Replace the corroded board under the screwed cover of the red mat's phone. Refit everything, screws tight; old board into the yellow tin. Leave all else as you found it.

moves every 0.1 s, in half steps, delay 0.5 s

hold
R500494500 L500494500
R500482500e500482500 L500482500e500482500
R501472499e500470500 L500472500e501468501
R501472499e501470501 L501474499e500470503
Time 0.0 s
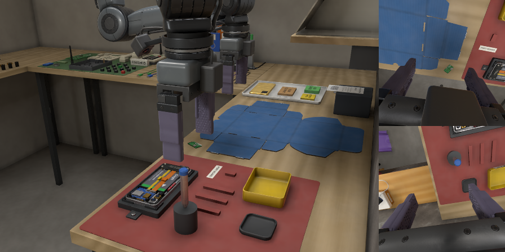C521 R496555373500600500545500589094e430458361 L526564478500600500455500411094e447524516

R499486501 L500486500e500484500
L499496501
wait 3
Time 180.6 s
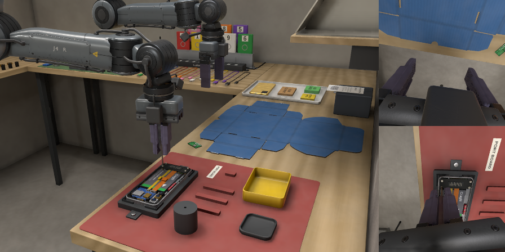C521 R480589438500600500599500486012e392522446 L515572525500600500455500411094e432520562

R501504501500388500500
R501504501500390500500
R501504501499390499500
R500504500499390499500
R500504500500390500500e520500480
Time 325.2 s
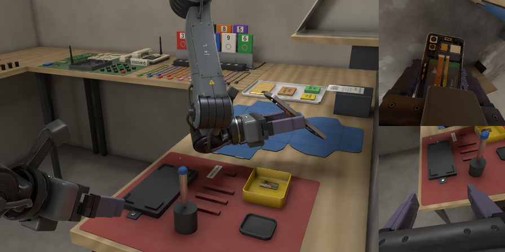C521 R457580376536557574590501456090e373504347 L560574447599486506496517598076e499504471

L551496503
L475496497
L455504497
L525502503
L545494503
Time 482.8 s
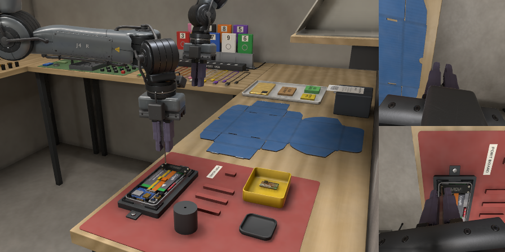C521 R481589441500600500596500473012e401522452 L503576529492599485410500544010e512470605

R501502501500524500500
R501504501500550500500e511498514
R501502501500574500500e510498513
R501502501499592499500e504498507
R501502501499600499500e500500506
R500502500500600500500e501500507
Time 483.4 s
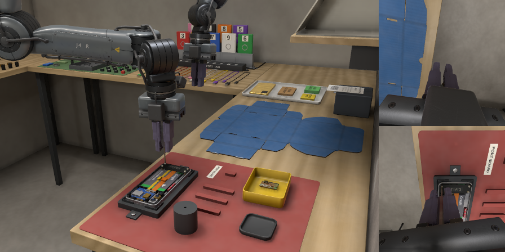C521 R481589441500600500596500472012e401522452 L503576529492599485410500544010e512470605

R500502500500600500500e501498507
R500502500500598500500e497500503
R500502500500582500500e496502501
R500502500500560500500e499500504
R500502500500532500500
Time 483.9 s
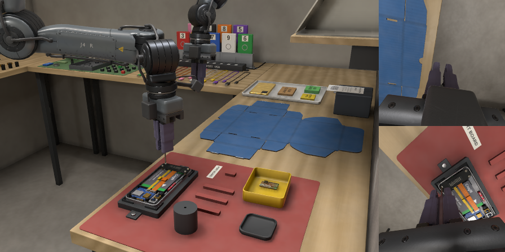C521 R481589441500600500554500416012e403522453 L503576529492599485410500544010e512470605

R500502500500510500500
hold
hold
R500498500499494499500
R500494500499484499500
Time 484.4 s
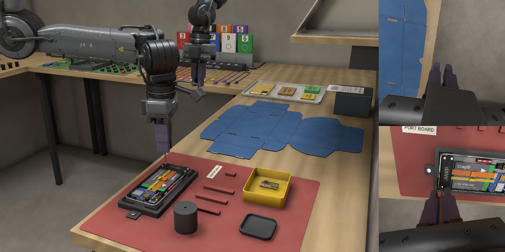C521 R481589441500600500476500403012e403522453 L503576529492599485410500544010e512470605

R500492500500466500500
R501494499500444500500
R501498499500420500500
R501500501501402501500
R500500500501394501500
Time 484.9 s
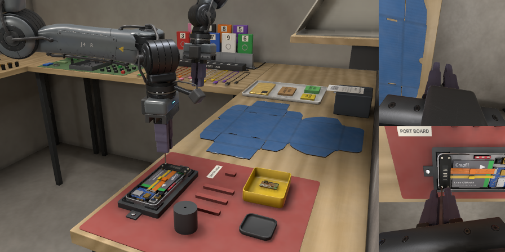C521 R481589441500600500474500404012e403522453 L503576529492599485410500544010e512470605

R500500500501394499500
R500500500501394499500
R499500501500394500500
R500498500500392500500
R500500500500392500500
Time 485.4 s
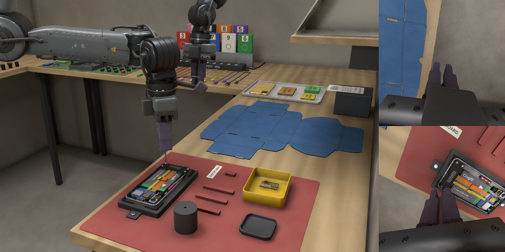C521 R482588441500600499535500406012e399522448 L503576529492599485410500544010e512470605

R500500500501394501500
R500500500501394501500
R500500500501392499500
R500500500501394499500
R500500500500394500500
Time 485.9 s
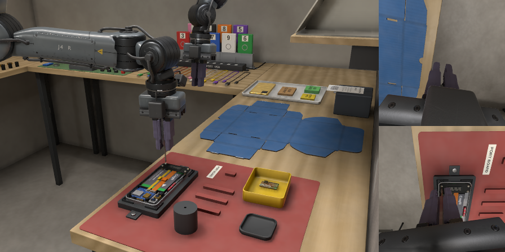C521 R481588441500600499598500483012e393523446 L503576529492599485410500544010e512470605

R501500501500392500500
R500500500500392500500
R500500500500394500500
R500500500500394500500
R500500500501394501500
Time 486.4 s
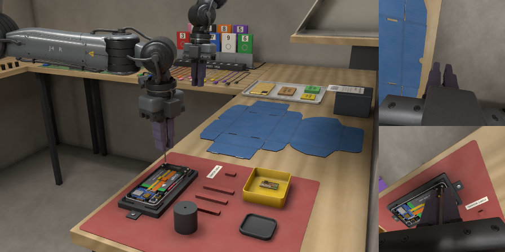C521 R481588441500600500565500576012e391522446 L503576529492599485410500544010e512470605

R500498500500394503500
R501498501500392500500
R500500500500392500500
R499502499500394500500e528500480
R500500500500394500500
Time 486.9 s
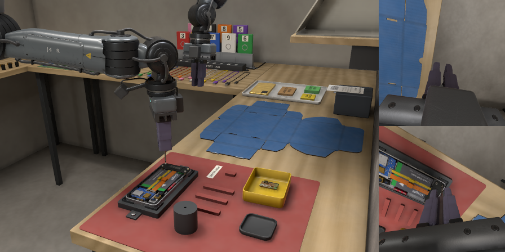C521 R481588441501600500468500595012e393522444 L503576529492599485410500544010e512470605

R500498500500392500500e523498486
R499500501501392501500e511500497
R500500500501392501500e504500501
R501500501500394500500e499500501
R500500500500398500500e499502496
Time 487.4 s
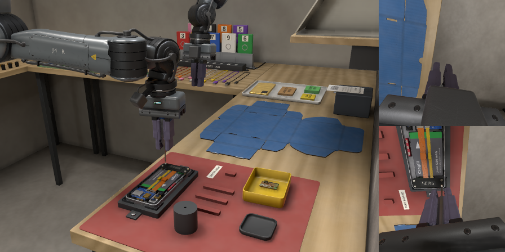C521 R481588441500600500405500530012e399522441 L503576529492599485410500544010e512470605

R497500500500412500500e500502497
R500500500500434500500e497502500
R501500501500466500500
R500500503500490500500
R500500500
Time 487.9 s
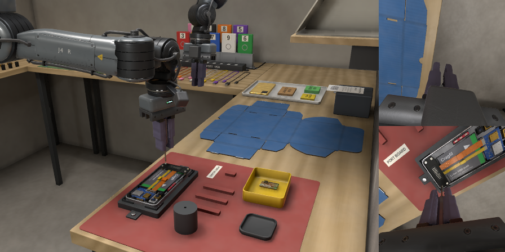C521 R481588441500600500432500426012e402522439 L503576529492599485410500544010e512470605

hold
R500500500500500500500
R500500500
hold
hold
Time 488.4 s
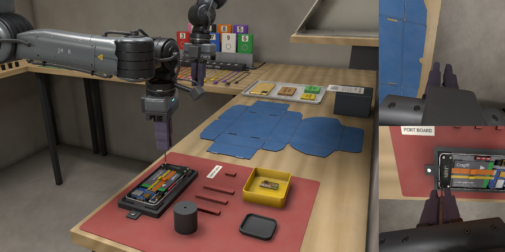C521 R481588441500600500476500403012e402522439 L503576529492599485410500544010e512470605

R501502499
R501504499
R501506499
R500506500
hold
R500504500
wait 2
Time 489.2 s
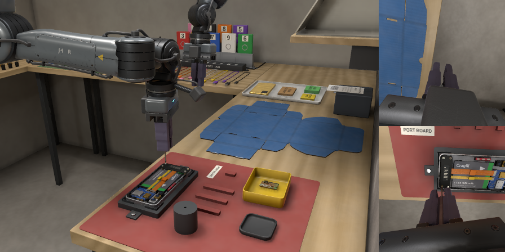C521 R481588441500600500477500403012e402522438 L503576529492599485410500544010e512470605

R500502500
R499500501
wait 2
R500502500
hold
R500502500
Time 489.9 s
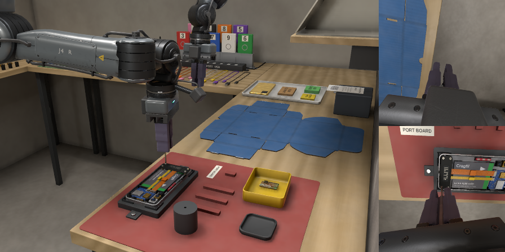C521 R481589441500600500477500403012e402522438 L503576529492599485410500544010e512470605

hold
hold
R501502499500526500500
R501504499500554500500
R501504501499580499500
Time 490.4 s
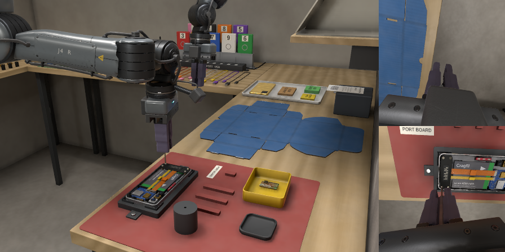C521 R481589441500600500477500403012e402522437 L503576529492599485410500544010e512470605

R500504500499600499500
R500504500501608499500
R501504499501610499500
R503504500500612500500
R503504500500610500500
R500504500501610499500
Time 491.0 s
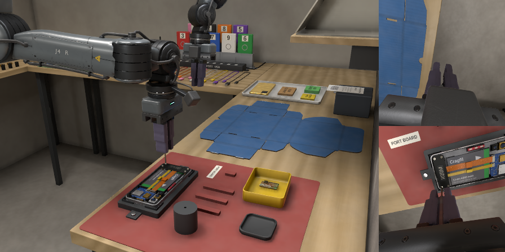C521 R481589441500600500443499418012e399522439 L503576529492599485410500544010e512470605

R500504500500612497500
R501504501499612499500
R503504500500610500500
R501504499501610499500
R500504500500610497500
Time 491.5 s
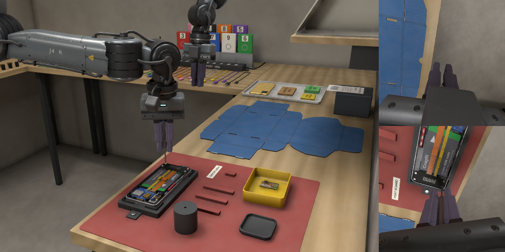C521 R481589441499600500400499507012e394523444 L503576529492599485410500544010e512470605

R500504500499610499500
R503504500500610500500
R503504500501610499500
R501502499500612497500
R500502500499612499500
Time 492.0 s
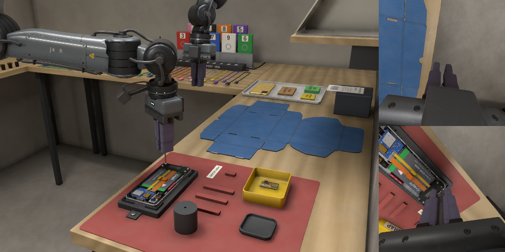C521 R481589441500600500457500590012e392523445 L503576529492599485410500544010e512470605

R501504499500610500500
R501504499501610499500
R500502500500610497500e527500524
R501502501499610499500
R501502501500610500500
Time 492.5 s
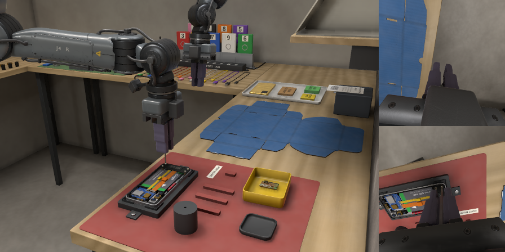C521 R481589441500600500557500582012e393523447 L503576529492599485410500544010e512470605

R501502501500610500500e526494531
R501502501499610499500e513496524
R501502501499610499500e503498514
R500502500501610499500e499500510
R500502500501610499500e499500510
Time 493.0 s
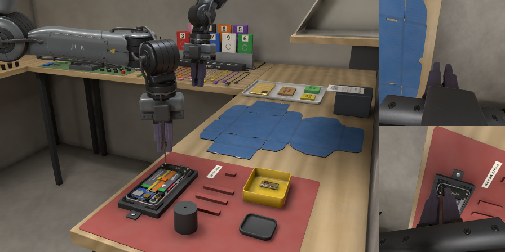C521 R481589441500600500600500492012e400523450 L503576529492599485410500544010e512470605

R501502501499608499500e500500506
R501502501499590499500e497500503
R501502501500566500500e496500501
R500502500500536500500
R500502500500512500500
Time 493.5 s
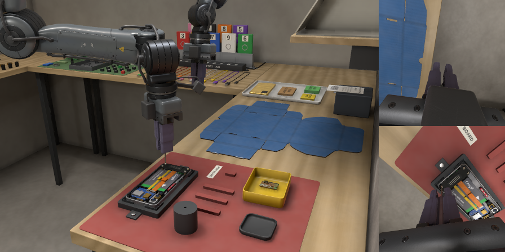C521 R481589441500600500543500410012e404522454 L503576529492599485410500544010e512470605

hold
hold
R501498501500494500500
R501494501500484500500
R500494500501466499500
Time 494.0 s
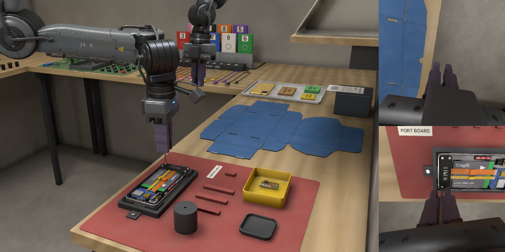C521 R481589441500600500474500403012e403522454 L503576529492598485410500544010e512470605

R500496500501444499500
R500498500500420500500
R500500500500402500500
R500500500500396500500
R500500500500394500500
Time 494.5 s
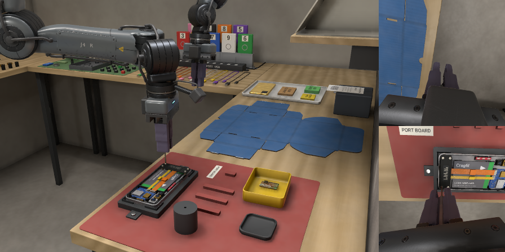C521 R481589441500600500477500403012e403522452 L503576529492599485410500544010e512470605

R501498499501392499500
R500500500501394499500
R499500501500394500500
R500500500500392500500
R500500500500392500500
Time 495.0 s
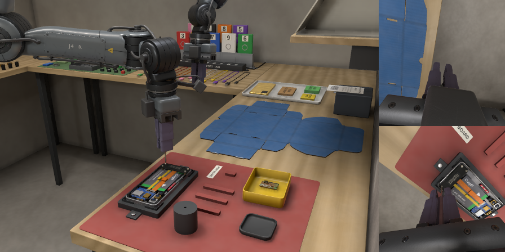C521 R481588441500600500544500410012e397523448 L503576529492598485410500544010e512470605

R499500501500394500500
R500500500501394501500
R501500499501392501500
R501500501500392500500
R499500501500394500500
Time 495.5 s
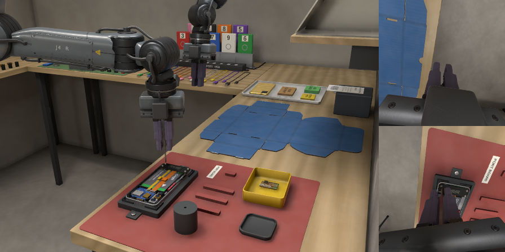C521 R482588441500600500600500503012e392523446 L503576529492598485410500544010e512470605

R500500500500394500500
R500500500500394500500
R500500500501394501500
R500500500501392501500
R501498501500392500500
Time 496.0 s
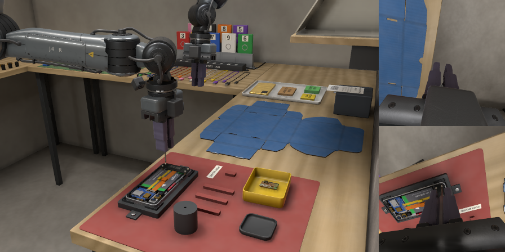C521 R481588441500600500557500582012e391523445 L503576529492599485410500544010e512470605

R500500500500394500500e524500484
R499500499500394500500
R501500499500392500500
R499500501501392501500
R500500500501394501500e523500489
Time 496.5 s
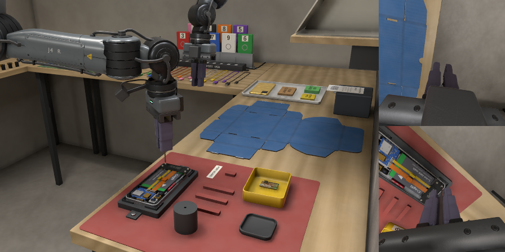C521 R481588441500600500449500586012e394523444 L503576529492599485410500544010e512470605

R500500500500394500500e510500496
R497500500500394500500e500500500
R499500501500392500500e499500501
R500500500500396500500e499500501
R501500499500414500500e500500500
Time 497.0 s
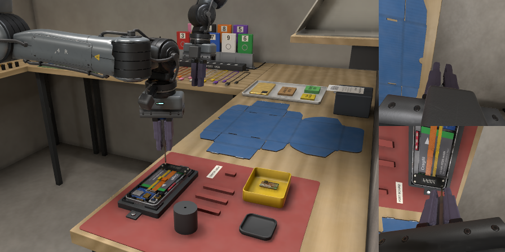C521 R481588441500600500400500499012e400522439 L503576529492599485410500544010e512470605

R500500500500436500500e500500497
R500500500500464500500
hold
hold
hold
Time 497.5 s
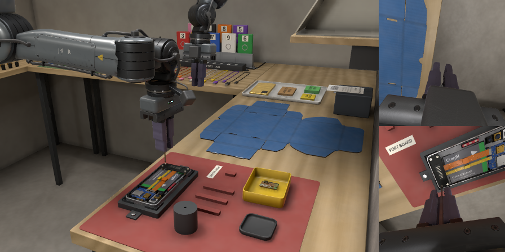C521 R481588441500600500448500414012e402522438 L503576529492599485410500544010e512470605

hold
hold
hold
R501502501
R503502500
R501504499
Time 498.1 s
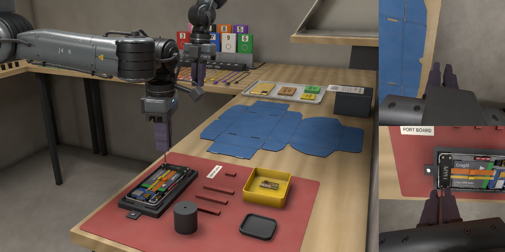C521 R481588441500600500476500403012e402522438 L503576529492599485410500544010e512470605

R500506500
R500504500
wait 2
R500502500499498499500
R500500500
R499500499500500500500
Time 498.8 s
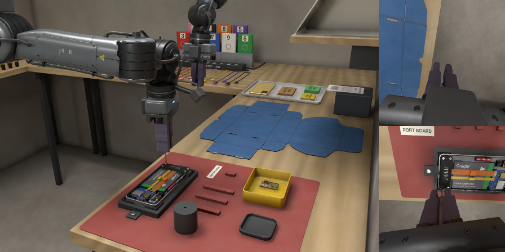C521 R481589441500600500477500403012e402522437 L503576529492599485410500544010e512470605

hold
R500502500
hold
R500502500
hold
